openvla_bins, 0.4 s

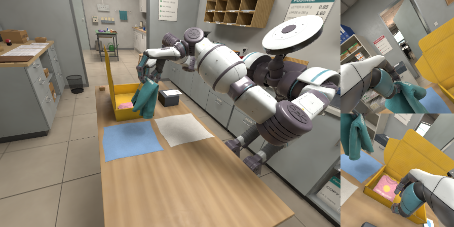R -110 -206 999, -8 86 51, -92 14 -38, 31, tips 22 32 153, 30 84 155, 6 84 155. L -105 -146 676, -46 84 30, 80 23 56, 0, tips 20 -51 151, 30 -70 155, 6 -69 154. Base. Camera 525, 7 -85 -52

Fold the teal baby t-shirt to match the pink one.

128 128 128 128 128 128 67 128 128 128 128 128 128 128 128 128 128 128 128 128 128 128 0 128 128 128 128 128 128 128 128 128 131 73 128
